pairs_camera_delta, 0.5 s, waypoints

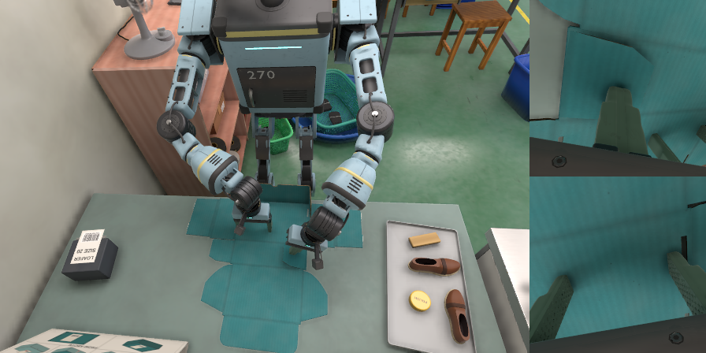R -33 172 1042, 9 61 79, -99 -3 14, 90. L 90 232 969, -33 53 79, -94 -28 -20, 0. Base. Camera 1280, -9 -61 -79

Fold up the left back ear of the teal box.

R: position x=-15 y=-19 z=-10 rotation rx=-0.2 ry=+1.0 rz=+0.8 grip=-19 | L: position x=+4 y=-7 z=-3 rotation rx=-0.2 ry=+1.7 rz=-1.0 grip=+1 | base forward=+0 left=+0 turn_left=+0.0
